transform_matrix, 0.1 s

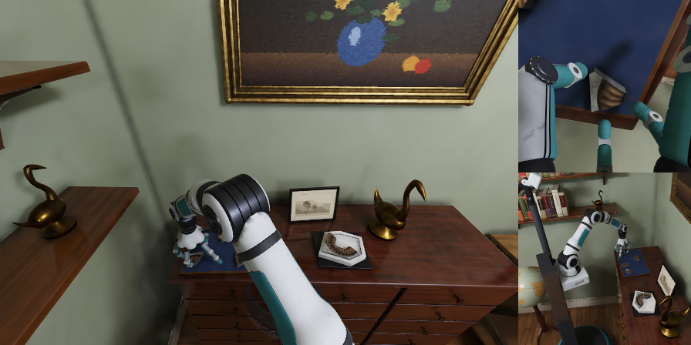R 615 242 48, 0 0 -100, -51 86 0, 73, tips 0 -45 147, 113 -37 129, 26 36 147, -26 36 147, -113 -37 129. Base. Camera 28 161 813, 78 -26 -56, -31 -95 0
matrix: -0.860 -0.510 0.000 0.615 -0.510 0.860 -0.001 0.242 0.000 -0.001 -1.000 0.048; gripper: 0.073; thumb: 0.000 -0.045 0.147; index: 0.113 -0.037 0.129; middle: 0.026 0.036 0.147; ring: -0.026 0.036 0.147; little: -0.113 -0.037 0.129
base: 0.000 0.000 0.000

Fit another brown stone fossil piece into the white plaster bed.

matrix: -0.861 -0.509 0.000 0.615 -0.509 0.861 -0.001 0.242 0.000 -0.001 -1.000 0.046; thumb: 0.000 -0.044 0.147; ring: -0.026 0.035 0.147; little: -0.112 -0.037 0.130
